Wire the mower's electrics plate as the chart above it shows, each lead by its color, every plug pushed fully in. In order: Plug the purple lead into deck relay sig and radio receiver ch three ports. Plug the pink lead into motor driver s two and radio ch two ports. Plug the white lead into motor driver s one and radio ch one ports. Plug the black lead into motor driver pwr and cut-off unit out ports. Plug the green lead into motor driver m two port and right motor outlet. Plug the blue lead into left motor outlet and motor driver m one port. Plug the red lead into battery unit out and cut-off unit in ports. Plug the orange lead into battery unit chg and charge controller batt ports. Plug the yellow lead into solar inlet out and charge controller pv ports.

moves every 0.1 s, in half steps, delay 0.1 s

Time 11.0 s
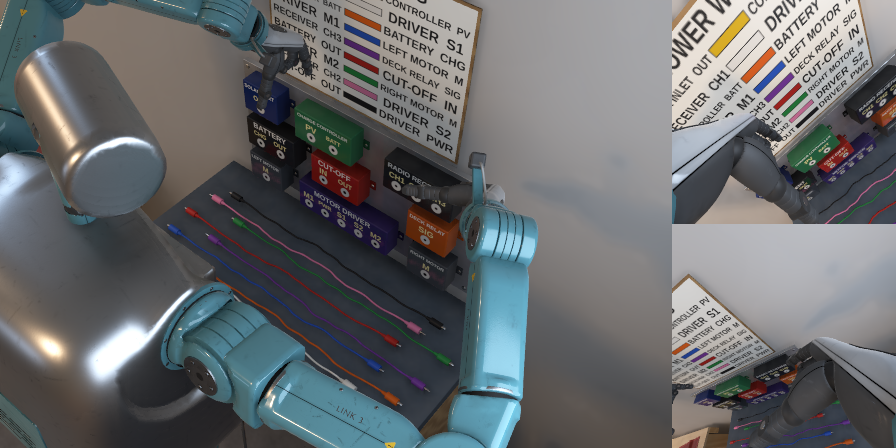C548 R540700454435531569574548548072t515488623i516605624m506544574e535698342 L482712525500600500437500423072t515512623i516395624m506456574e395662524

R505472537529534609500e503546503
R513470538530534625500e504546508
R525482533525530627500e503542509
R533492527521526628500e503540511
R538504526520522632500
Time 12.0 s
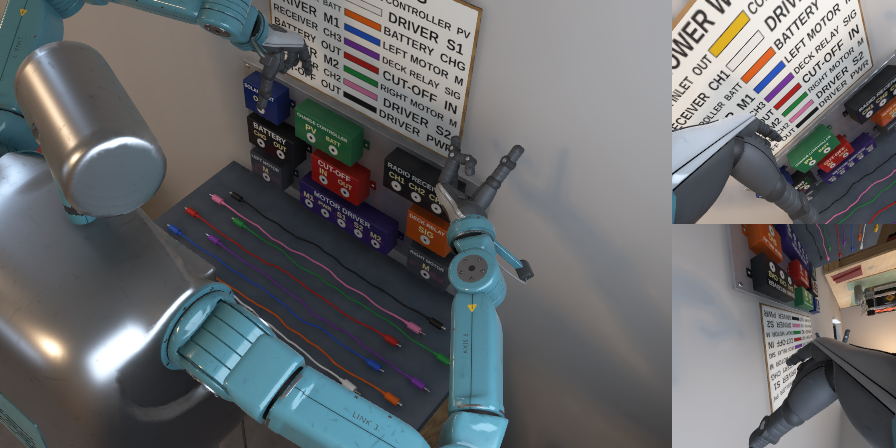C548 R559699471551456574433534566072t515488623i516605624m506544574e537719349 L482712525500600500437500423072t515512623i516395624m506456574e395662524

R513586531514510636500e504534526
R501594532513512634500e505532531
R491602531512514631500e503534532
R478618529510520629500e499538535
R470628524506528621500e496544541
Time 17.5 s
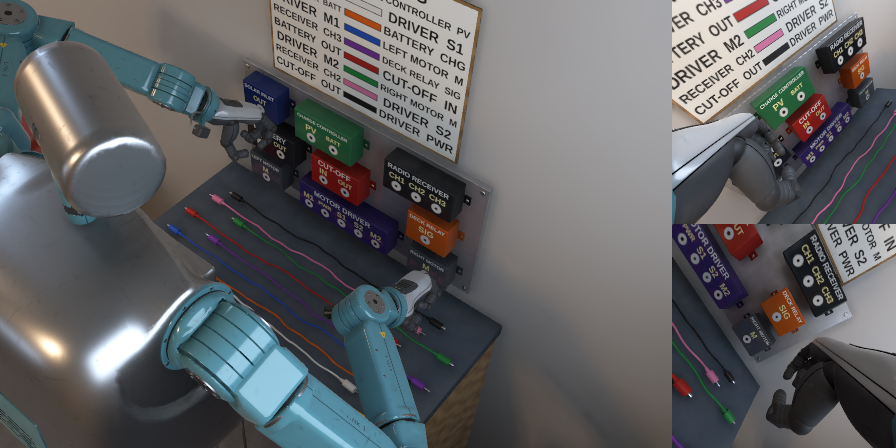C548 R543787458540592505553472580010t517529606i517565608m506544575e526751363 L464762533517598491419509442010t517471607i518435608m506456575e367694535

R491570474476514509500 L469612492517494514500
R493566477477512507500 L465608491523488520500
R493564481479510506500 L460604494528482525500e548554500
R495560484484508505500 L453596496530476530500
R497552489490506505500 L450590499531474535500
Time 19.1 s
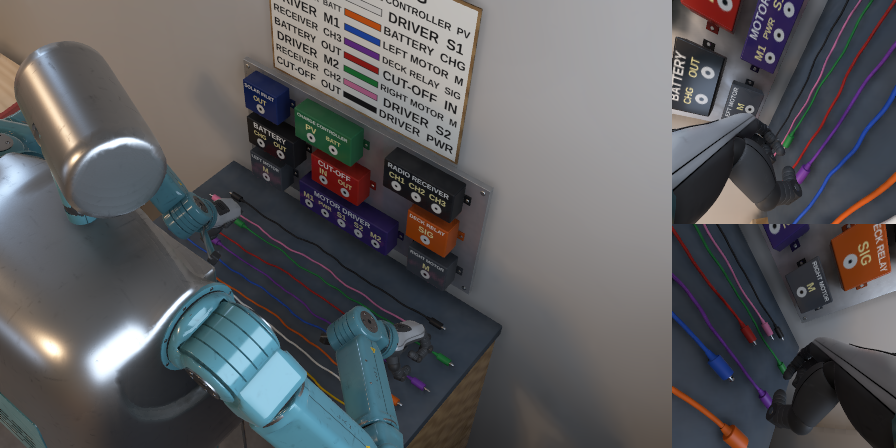C548 R541815449531593478565496576010t517529606i517565608m506544575e518760369 L442815533473593527435503424010t517471607i518435608m506456575e389726532

hold
Le492506498
Le473526494
L500500500e455542488
Le451550483
Le455550478
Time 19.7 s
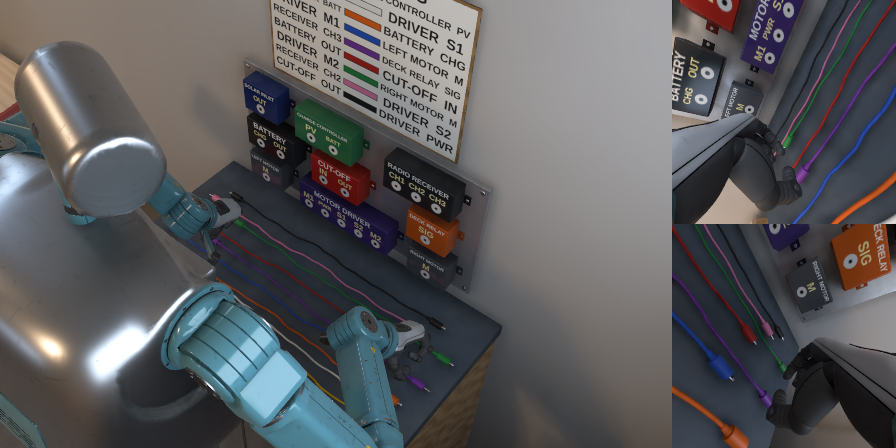C548 R541815449531593478565496576010t517529606i517565608m506544575e518760369 L442815533473593527435503424010t517471607i518435608m506456575e384731531

Le458548474
Le461548471
Le464548468
Le467546465
Le470546461
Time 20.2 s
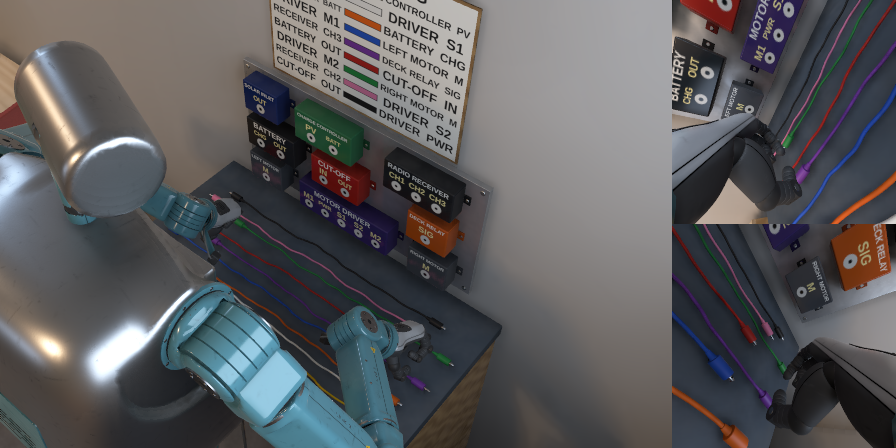C548 R541815449531593478565496576010t517529606i517565608m506544575e518760369 L442815533473593527435503424010t517471607i518435608m506456575e374744523

Le473546458
Le476546455
Le480544450
Le483544447
Le486544443
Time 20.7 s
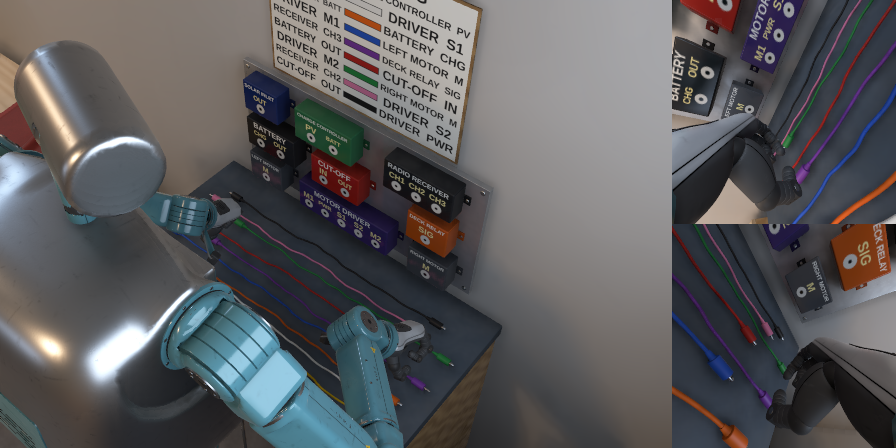C548 R541815449531593478565496576010t517529606i517565608m506544575e518760369 L442815533473593527435503424010t517471607i518435608m506456575e367757512

Le492544439
Le494540437
Le497526455
L500500500
hold
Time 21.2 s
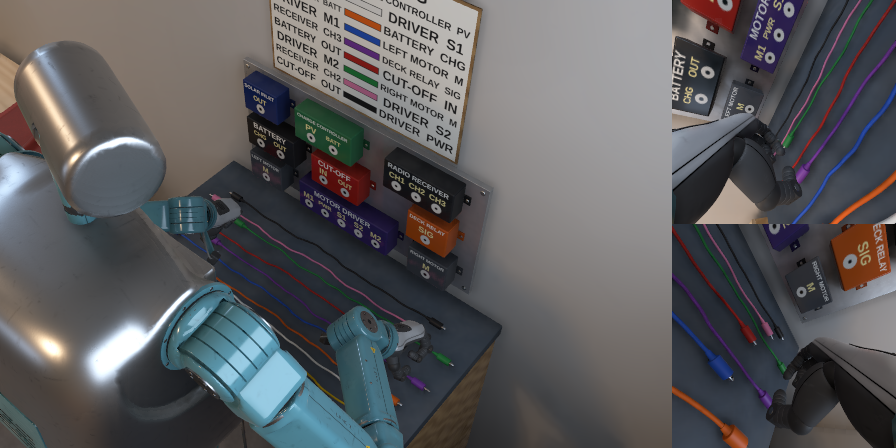C548 R541815449531593478565496576010t517529606i517565608m506544575e518760369 L442815533473593527435503424010t517471607i518435608m506456575e366767497

hold
R498510499500498500500 L500508500
R499518497 L499516497
R497528495500496500500 L498526493501500498500
R496534492499496502500 L498530493
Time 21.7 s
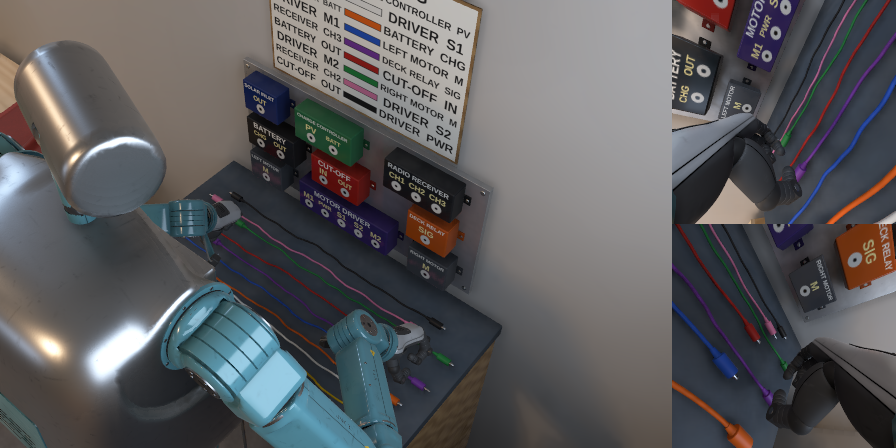C548 R541817449531593479564496577010t517529606i517565608m506544575e517760369 L442817533473593527435503424010t517471607i518435608m506456575e366767496

R497534495499496502500 L497530495
R499528497500498500500 L499524497
R500520500 L500518500
R500512500 L502510501
R500508500 L500506500
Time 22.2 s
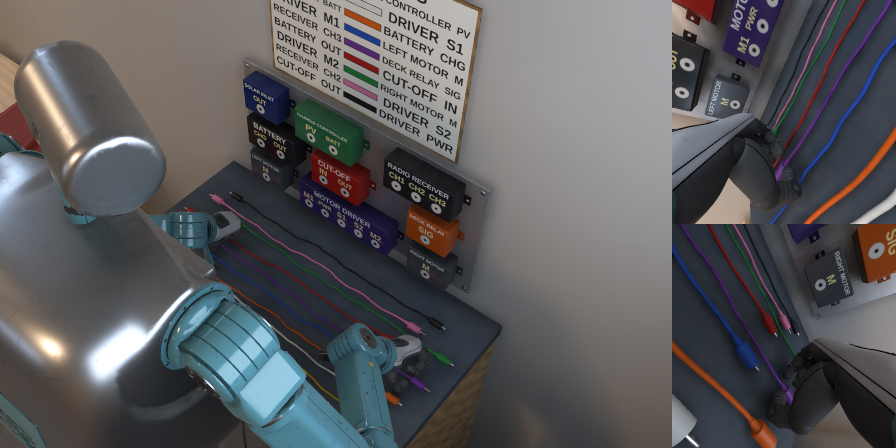C548 R540825448531593479562497578010t517529606i517565608m506544575e515761368 L441824532474593527435504424010t517471607i518435608m506456575e365768494

R500506500e505498504 L500504500
hold
hold
hold
Rt501504501i501496501 Lt500495500i500505500
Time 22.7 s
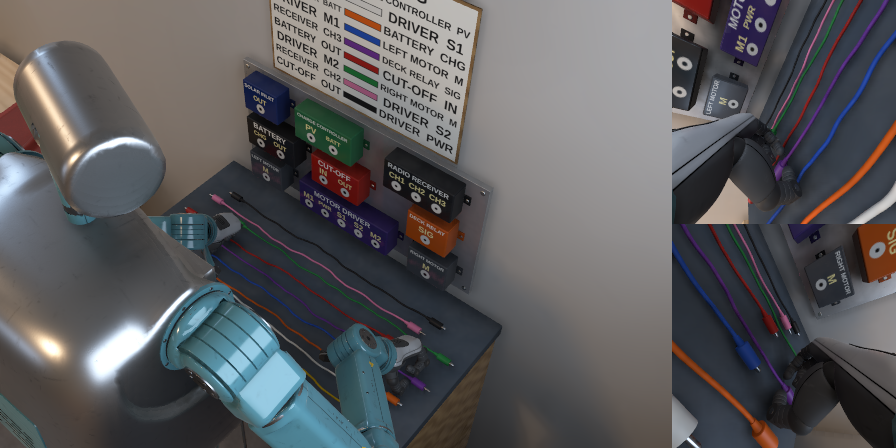C548 R540825448531593479562496578010t517530606i518565607m506544575e516761369 L441825532474593527435504424010t517471607i518435608m506456575e366769494

hold
Ri501495500 Li501505500
Rt500503500i500495500 Li501505500
Ri500495500 Lt501498500i501505500
Ri500495500 Li500505500
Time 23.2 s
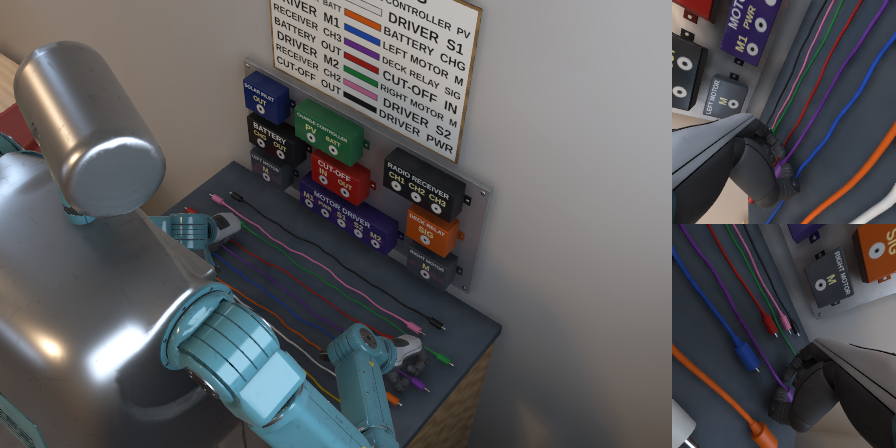C548 R540825449531593479562496578003t517534606i518559607m506544575e516761369 L441825532474593527435504424002t517466607i519442608m506457575e366769494

Rt501502500i501496500 Lt500497500i500505500
Rt500502500i500496500 Li501505500
Rt500503501i500496501 Lt500497499i501503499
Rt500500501i500498501 Lt500500498m500500499
Rt501500500i500499500m500500499 Lt500497497i500504497m500500497
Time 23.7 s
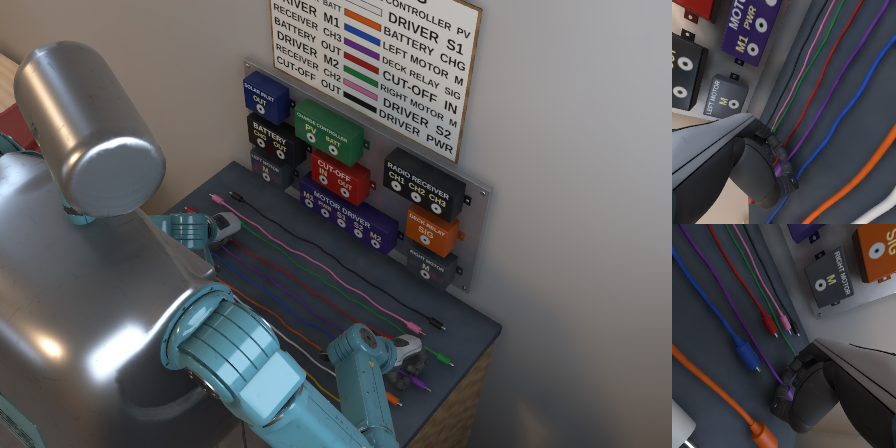C548 R540825449531593479562496578000t517536606i519555608m506544575e516761369 L441825532474593527435504424000t518464607i519446609m506457575e366768494

Rt501503498i501497498m500500497 Lt500496498i500505498
R499504496 L500498500t500496499i500504498m500500497
R499498497m500500497 L500492500t500498500i500503499m500500497
R499486497m500500497 L500480500m500500497
R500470500m500500497 L500468500m500500497
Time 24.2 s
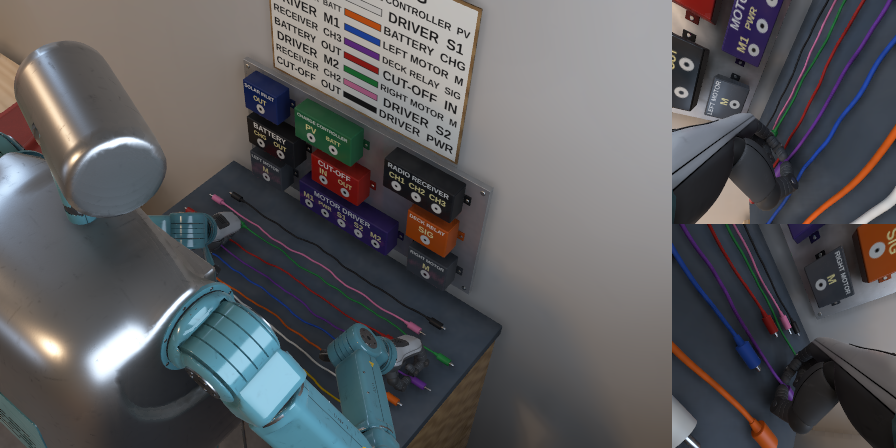C548 R540825448531593479562497578000t517537606i519554607m506544571e516761368 L441823532474593527435504424000t517465606i519447608m506456570e365768494

R500462500t501501500i500498500m500500497 L500464500t501497499
R500466500m500500497 L500468500
R500476500 L500476500
Rt500502499m500500499
hold
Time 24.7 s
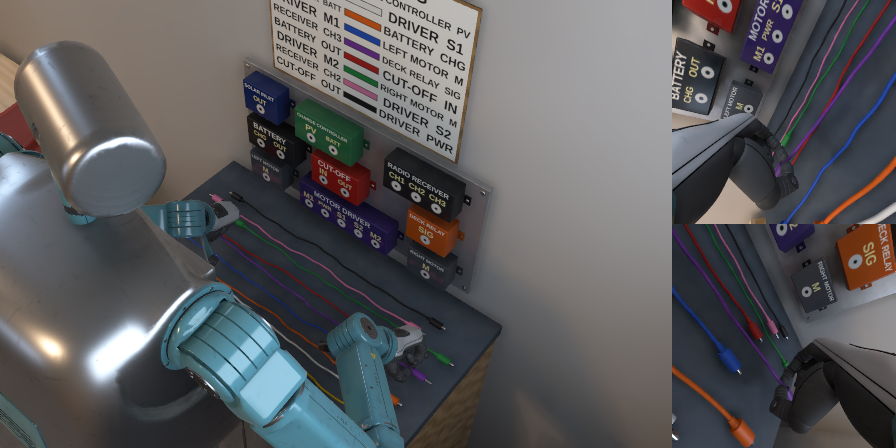C548 R540817448531593479562497578000t518536606i519554608m506544567e518759367 L442816532474593527435504424000t518464607i519447608m507456568e365768495

hold
hold
hold
R500498500 L503500499500502500500
R505484506502494501500 L515494492499508497500
R509464511504484501500 L533486481499516496500
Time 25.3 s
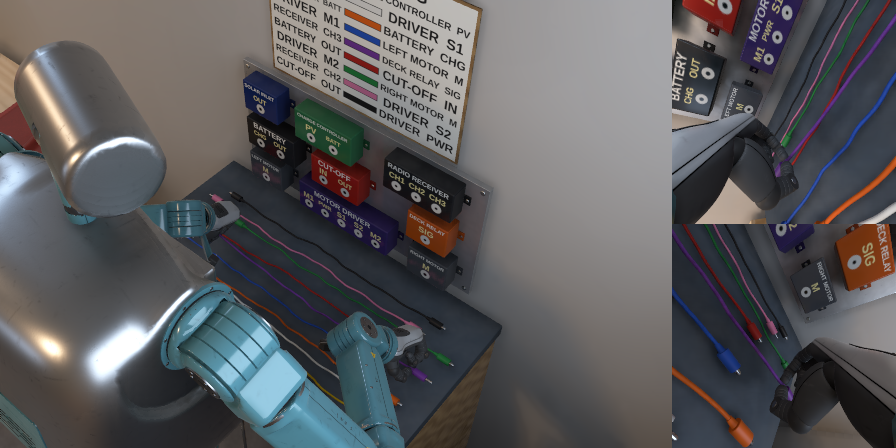C548 R540816448531593479562497578000t518536606i519554608m506544567e518759367 L442816531475593528434504425000t518464607i519447608m507456568e365767495

R515436519506472502500 L557476465500528494500
R521412527508460502500 L580468451499538491500e527498513
R524400530511452504500 L592462445499544489500e536496518
R524402530511450505500 L595462444497548489500
R521412527511450505500 L592462445497546489500
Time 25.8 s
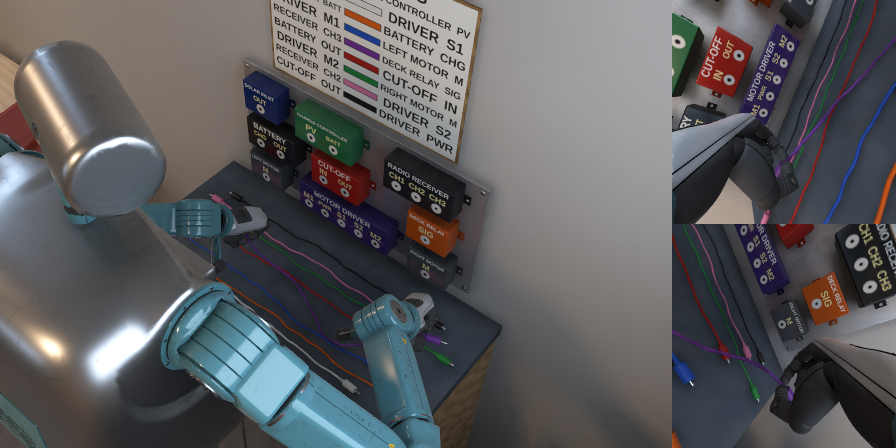C548 R545796455533594497533492594000t518536606i519554608m506544567e528747363 L462808521491594532414509449000t518464607i519447608m507456568e371767498

R518422524511452505500t500503499i500497499 L591462444500544487500
R516432522511454505500 L590464446500544487500
R515438519511454504500t500504498m500500499 L590464446497546489500
R516442517511454504500i501497498 L590462446497546489500
R514446517509454505500m500501498 L590462446499544489500i501504498e564474524
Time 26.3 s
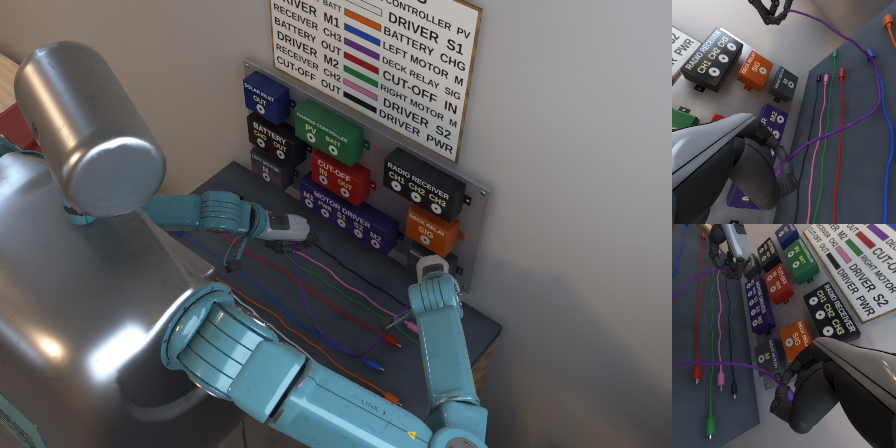C548 R549776463526595519491483598000t517536606i519553608m506544567e538729358 L487798506514594530402518489000t518464607i519447608m507456568e384765502

R512448514509454505500t501504498 L589464448499544489500t500496498m500500499
R512452514511454505500 L591464449499544489500m500499498
R510456514511454504500 L591464449497544489500i501504497
R508458515511452504500 L590464446497546489500m500499498
R506460514511452504500 L589466448499546491500
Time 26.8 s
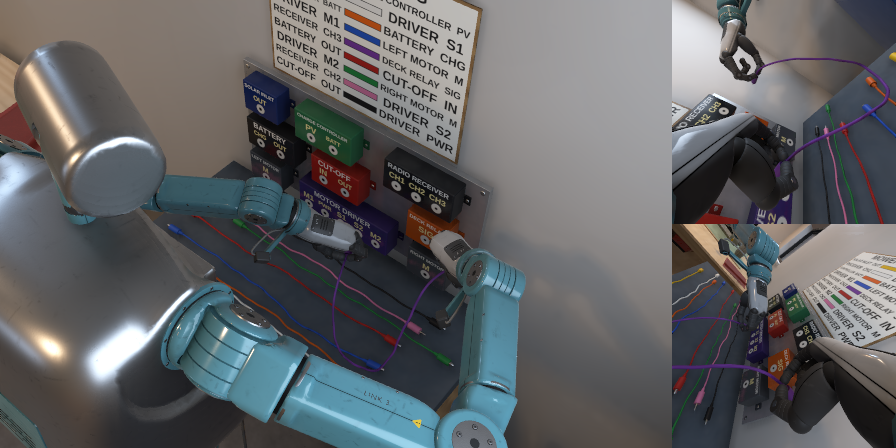C548 R552763467511593536453474584000t517537606i519553608m506545565e541723362 L513788492534592520408528528000t518464606i519447608m507455566e403757507

R506462514511452504500 L588466452499544491500
R507466511510454503500 L580472466499536491500
R507468511510456503500 L567480485498526493500
R504474508508464502500 L548492507499514496500
R503482505506474502500 L531498516499506497500
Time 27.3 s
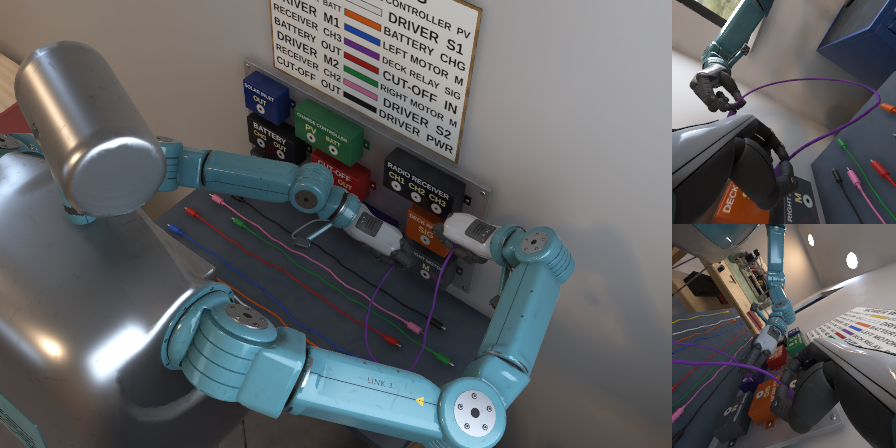C548 R553753471491589545424464554000t518537606i519553608m506545565e543727377 L534781483544589507424534555000t518464606i519447608m507455565e424741508

R501490503502486501500 L517502514
Rt500502499i500498499m500500501 L509500511i500503498e511488499
R500500500m500499502 L505500506t500497499m500501501e506486506
L501502504m500501502e505488506
hold
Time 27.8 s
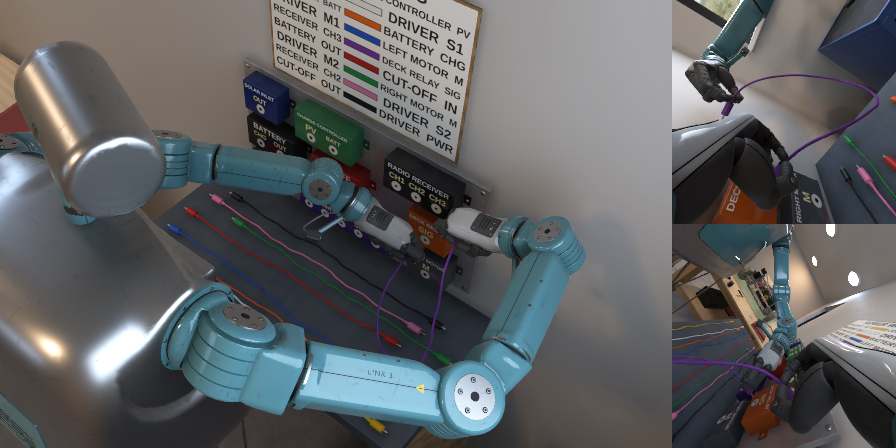C548 R553752471486588546420463547000t517536606i519554608m506544566e543727383 L538781486545589505425535556000t517464606i519447608m507456566e429737506

hold
hold
hold
hold
L503500503497500503500
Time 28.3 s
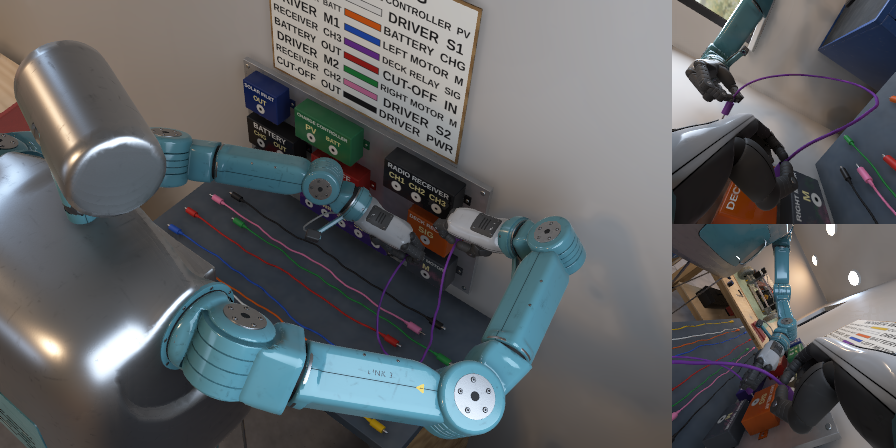C548 R554752471486588546420463547000t517536606i519554608m506544567e543727383 L538781486545589506425535556000t517464606i519447608m507456567e429736506

L508498507494502506500e515488492
L510498509494502506500e519484491
L510498509494502505500e518486491
L510498509e515488492
L507500511e512490495
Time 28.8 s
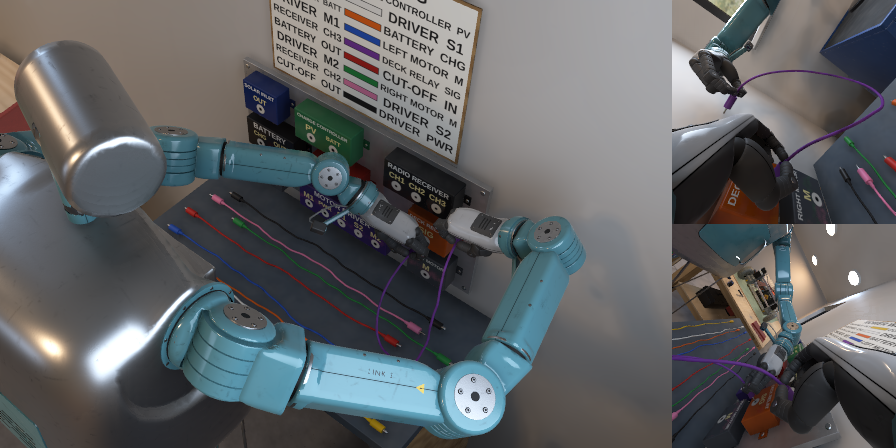C548 R554752471486588546420463547000t517536606i519554608m506544567e543727383 L540781488541591500424534556000t517464606i519447608m507456567e432734504

L506500508
L506498508
hold
hold
Lm500500501
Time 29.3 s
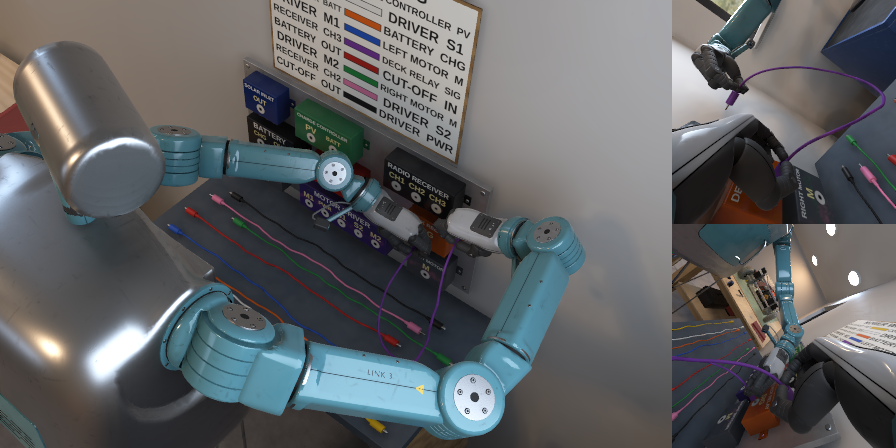C548 R553752471486588546420463547000t517536606i519554608m506544567e543727383 L541781489541591500424534556000t518464606i519447608m507456567e434732503

Li501504498
Lt500496498m500500499
hold
L502502507m500499498
L504502508503498499500m500499498e504492501
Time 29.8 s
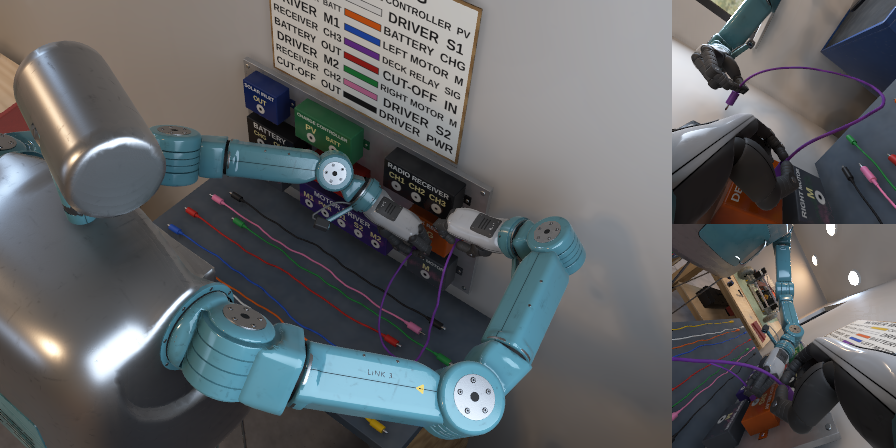C548 R553752471486588546420463547000t517536606i519554608m506544567e543727383 L541781489541591500424534556000t518464606i519447608m507456566e434732503

L505502510503498497500e503490503
L509502513506498495500e504492501
L509504518
L509502518503498497500
L508500521
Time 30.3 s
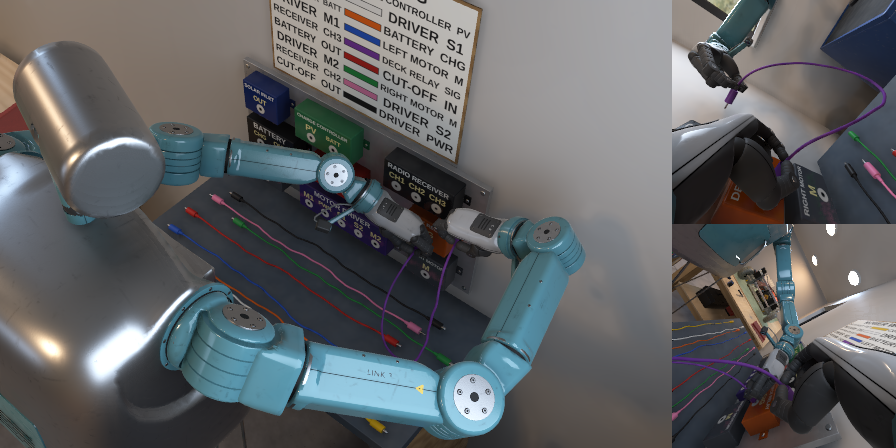C548 R553752471486588546420463547000t517536606i519554608m506544567e543727383 L542782490543590503425534556000t519464606i519447608m507455565e435731503

L511500526
L510500528
L510500528
L509500526
L506500521e501486509
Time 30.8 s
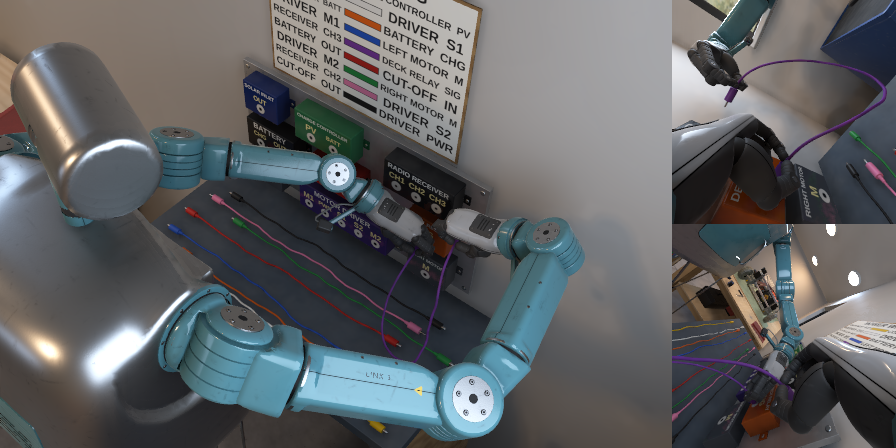C548 R553751470487588546420463547000t517536606i519554608m506544567e543727383 L543781490544590503425535557000t520465606i520448607m507455565e436732501

L503500516e498486512
hold
L503500516
hold
hold
hold
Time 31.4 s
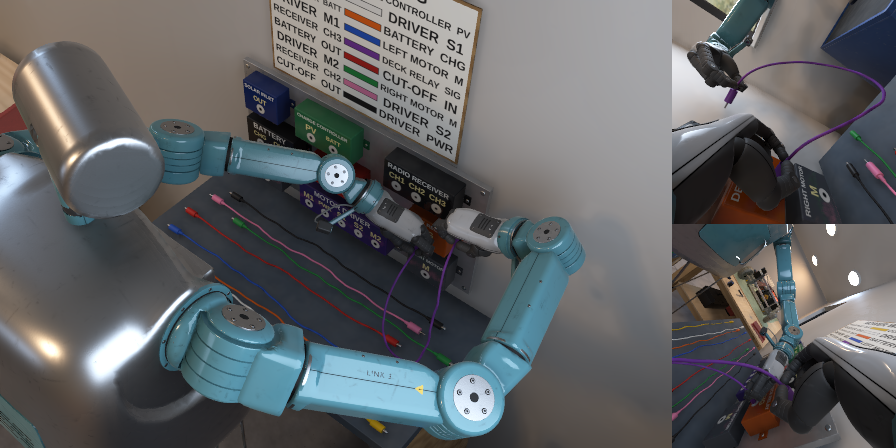C548 R553751471486588546420463547000t517536606i519554608m506544567e543727383 L543781490544590504425535556000t519465606i520448608m507455565e436730503

L505500518502500501500
L506500521502504501500
L509500526
L510500530501500498500
L510500530
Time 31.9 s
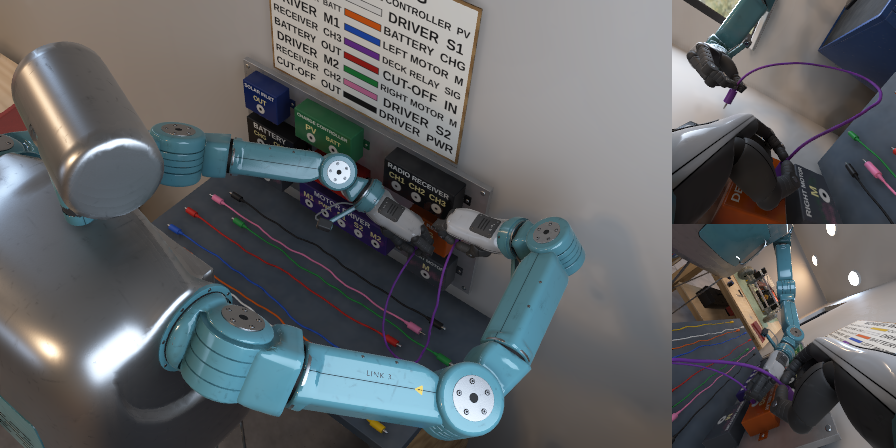C548 R553751471486588546420463547000t517536606i519554608m506544567e543727383 L543781490544590502427534559000t520465606i520448607m507455565e437730501

L510500528
L506500514502498501500
L503500509
L502500507
L502500507
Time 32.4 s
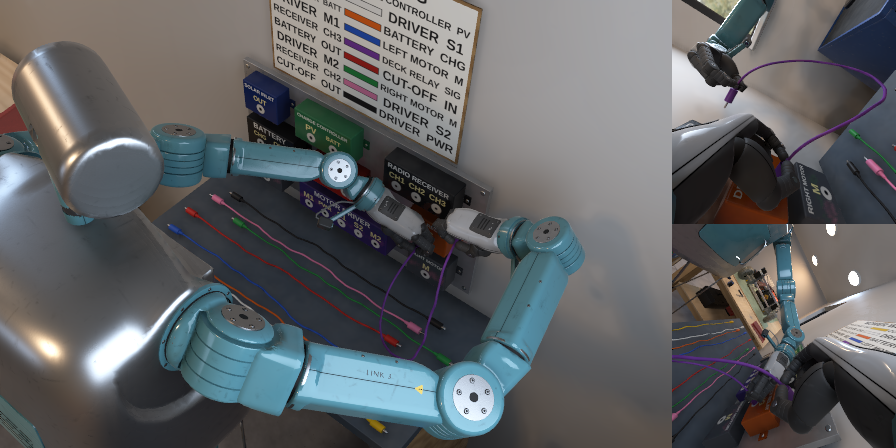C548 R553751471486588546420463547000t517536606i519554608m506544567e543727383 L543781491544590503427534559000t519465606i520448607m507455565e437730501

L502500507
hold
hold
Lt499496499i500502499
Lt498500500i499496500m500501504
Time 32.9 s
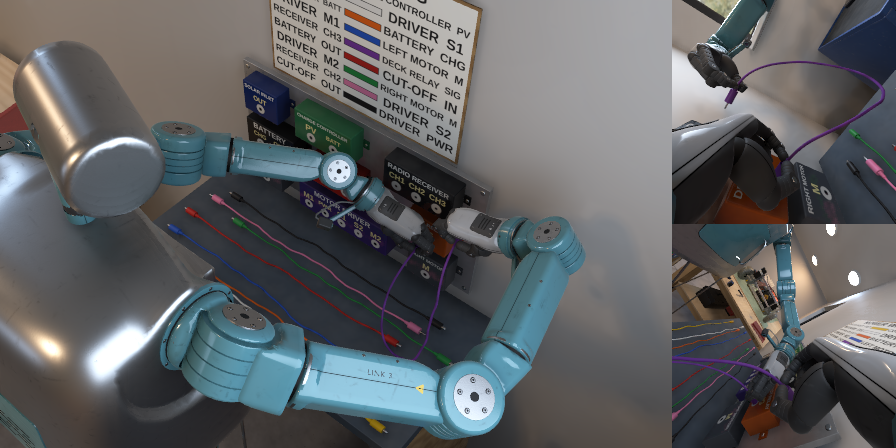C548 R553751471486588546420463547000t517536606i519554608m506544567e543727383 L543781491544590503427534559000t519465606i520448608m507455565e436730502

Lt498504502i498490500m500502508
Lt498506501i498488500m500501508
L503500505t498507501i498488501
Li499495500
Lt497504500m500500502
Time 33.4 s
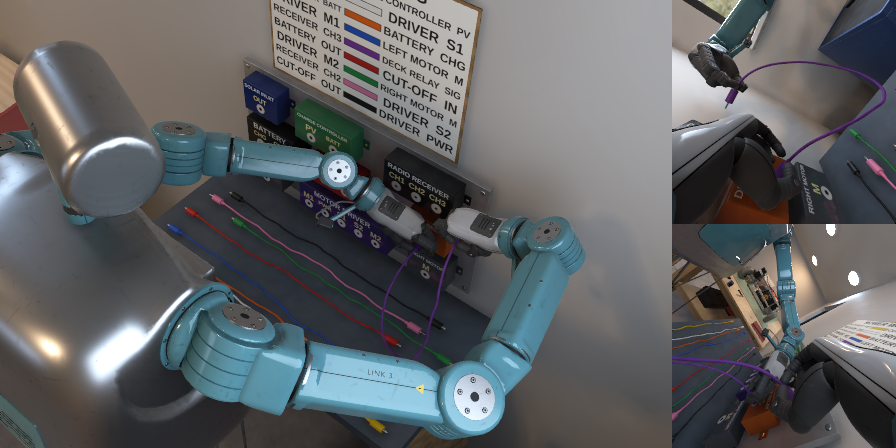C548 R553752471486588546420463547000t517536606i519554608m506544567e543727383 L543781491544590504427534559008t519469607i518437608m507457573e436730502

Lt499501500i500501500
Lt500499499
L499498497
L495490494
L492478491
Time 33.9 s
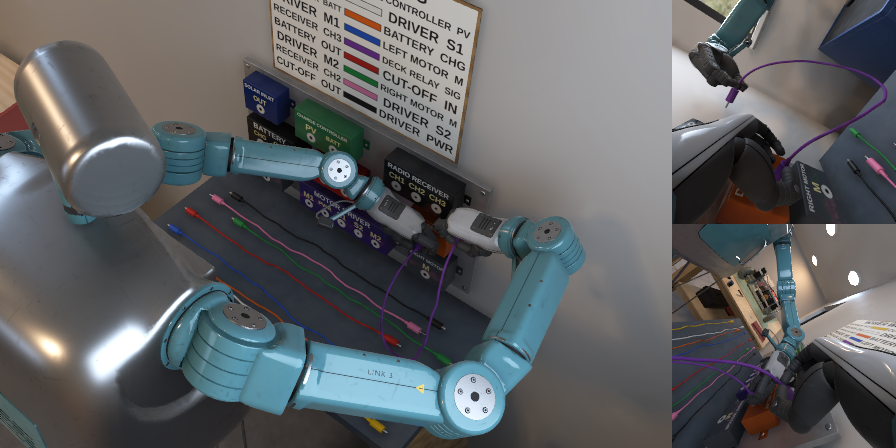C548 R554752471486588546420463547000t517536606i519554608m506544567e543727383 L543781492544590504426534559010t517472606i517435608m507457575e436730502

L485464489499502497500
L477452487495504494500
L470440495492508493500
L470428508489512488500
R495500503498500499500 L469420518490514486500e460494540
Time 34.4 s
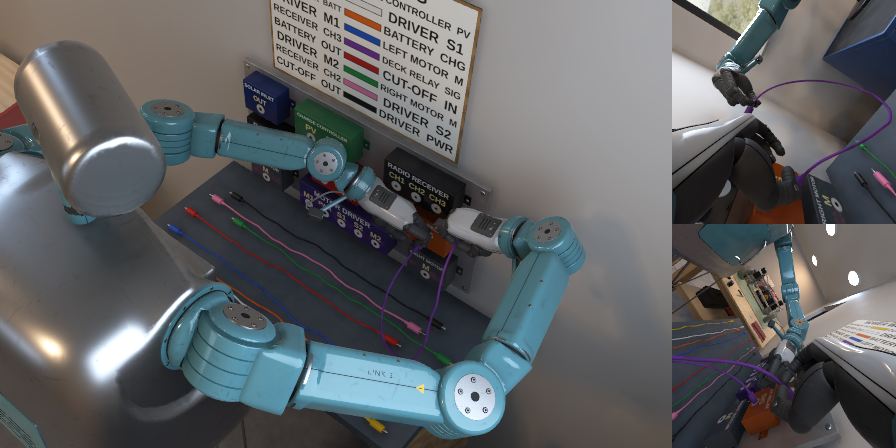C548 R554752471486588546420463547000t517536606i519554608m506544567e543727383 L538771489547588500429538560010t517471606i517435608m507457575e430726512

R487504507497502497500 L468420522490514486500e463490537
R473508513495508494500 L468418522491512489500
R457512518492514491500e499496475 L468418522490510491500
R445514523490516486500 L471422520492508491500
R439514527490518486500 L473428521494508494500
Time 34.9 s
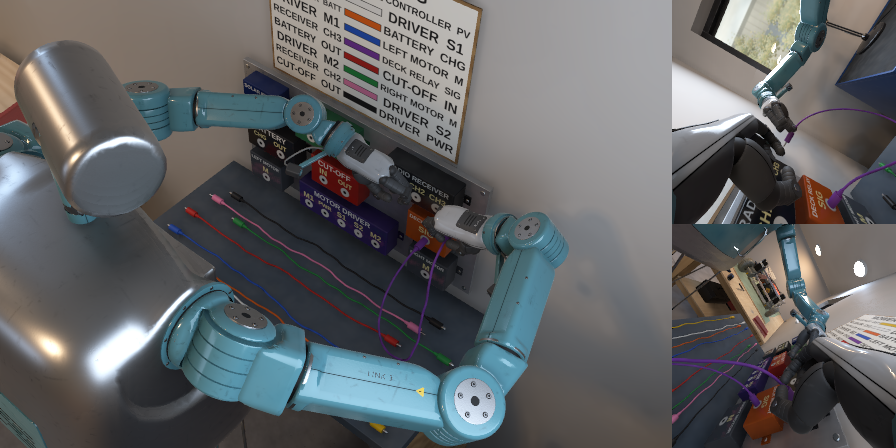C548 R548753474492590543421468553000t517536606i519554608m506544567e543727380 L530748494556582487441551563010t517471606i517435608m507457575e420723521

R445516529491518487500 L478442516495506496500
R459514531493514489500 L486462510
R480512531494510492500 L494482505499502497500
R501508530 L499494502
R513506525498502499500 L500500500500500500500
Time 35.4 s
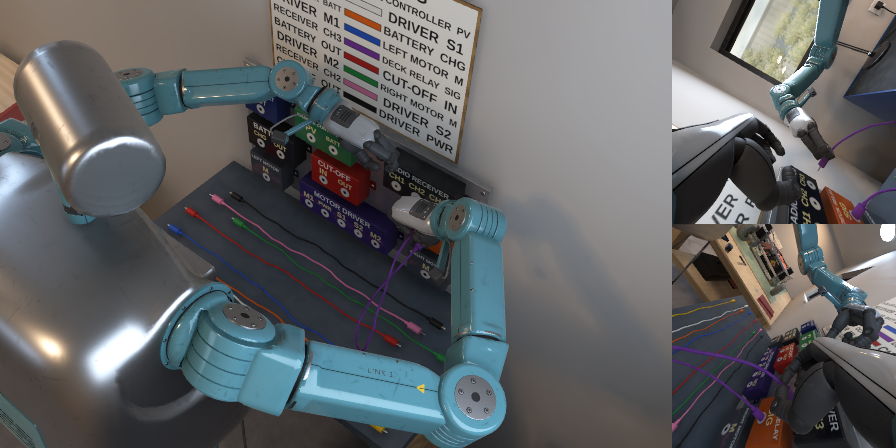C548 R537757481508593535426482565000t517536606i519554608m506544567e543727381 L525735497559579482446555564010t517471606i517435608m507457575e416720525

R512504516
R508500509
R505500504
hold
hold
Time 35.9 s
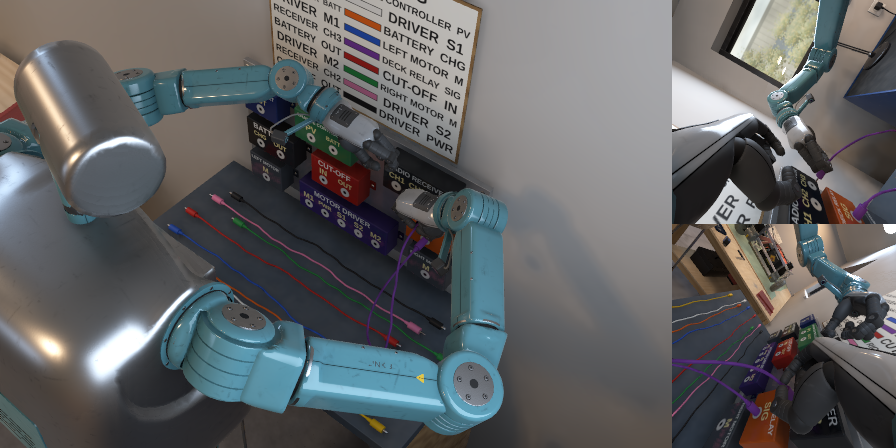C548 R539758485509594534427483566000t517536606i519554608m506544567e543727386 L525735497559579482446555564010t517471606i517435608m507457575e416720525

hold
hold
R503498503497502501500
R506496506494504505500
R508496509494504505500
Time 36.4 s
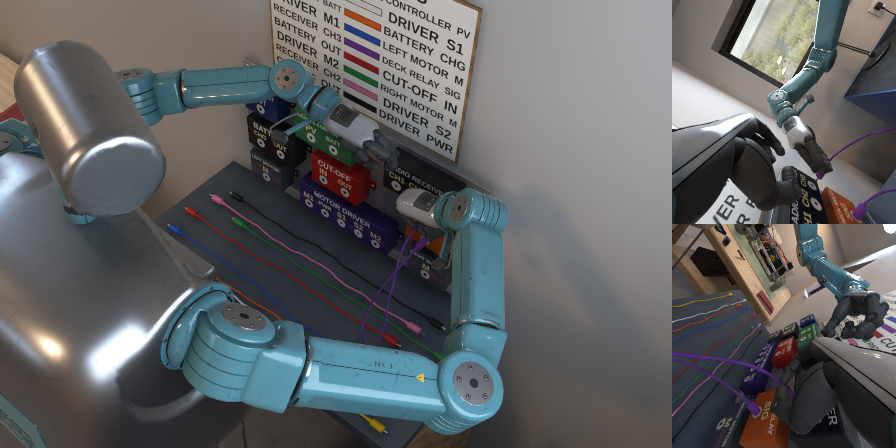C548 R539758485509594534427483567000t517536606i519554608m506544567e543727386 L525735497559579482446555564010t517471606i517435608m507457575e416720525

R510496509497504503500
R510498509
R508500509 L500500500
R508500507
R508498507
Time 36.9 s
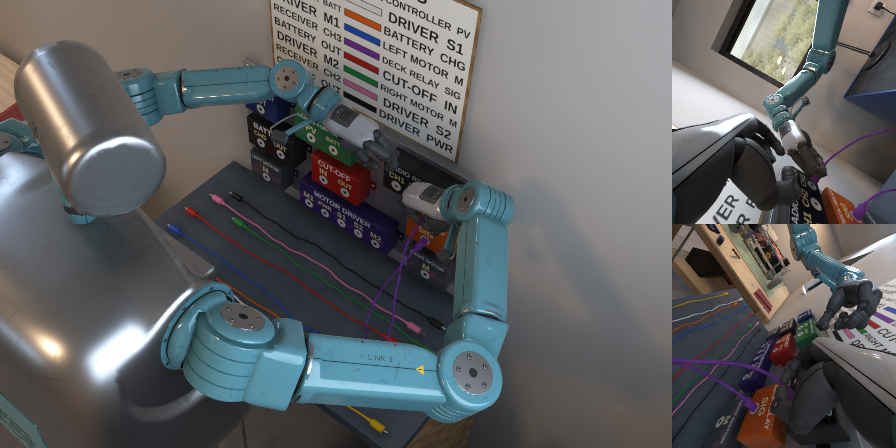C548 R542758487507595531429483569000t517536606i519554608m506544567e543727390 L525735497559579482446555564010t517471606i517435608m507457575e416720525

R506498506500500500500
hold
Rt500503499m500500501
Ri500497499
Rt500504499m500501500
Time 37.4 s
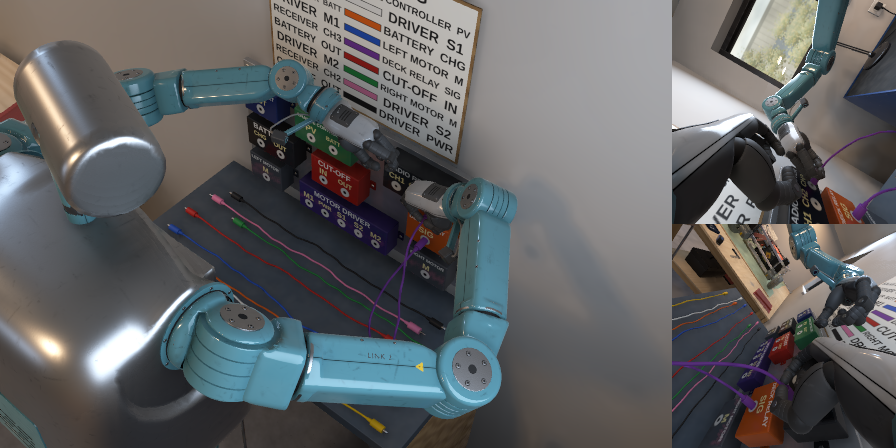C548 R543757488507595530429483569000t518536606i519554608m506544567e543727391 L525735497559579482446555564010t517471606i517435608m507457575e416720525

Rm500501499
Ri501496498m500501498
R505502506503502499500
R506502508503502497500m500500498
R509502511506502495500
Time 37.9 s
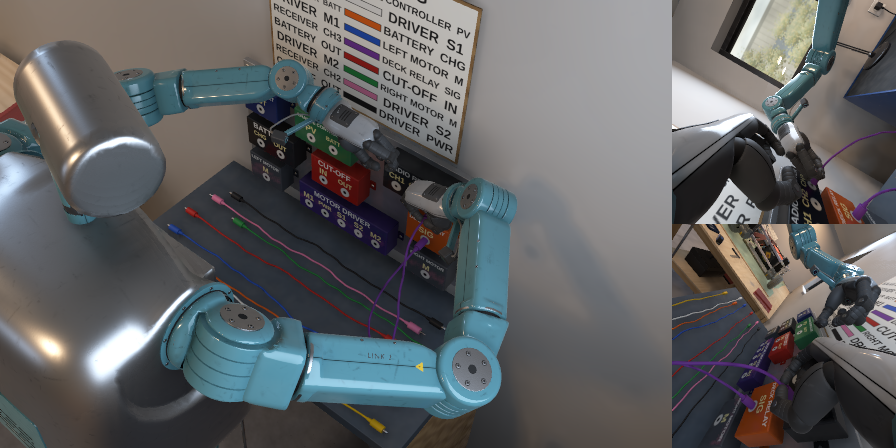C548 R543758488507595531430483569000t518537606i519553608m506545566e543727391 L525735497559579482446555564010t517471606i517435608m507457575e416720525

R511502512506502495500
R515502513
R516500515503502497500
R516500515503502499500
R517500514
